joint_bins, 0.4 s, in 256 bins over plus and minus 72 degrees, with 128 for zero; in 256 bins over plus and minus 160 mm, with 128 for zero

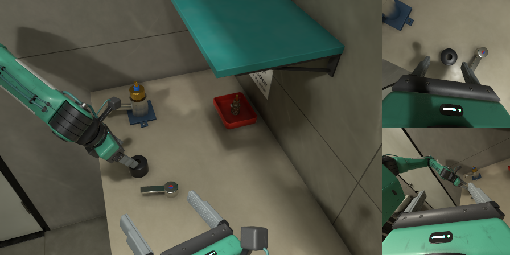R joints 13 33 -19 124 -71 63 -35, 428 -66 331, -5 100 -7, 94 2 -33, 110. L joints 52 62 -90 125 26 -67 -100, 484 279 87, 49 3 -87, 3 -100 -1, 80. Torso joints 795. Base. Camera 330 -306 773, 37 59 -72, 84 -55 -1

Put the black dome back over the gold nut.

128 128 128 128 128 128 128 255 125 125 127 126 123 128 131 186 128 128 128 128
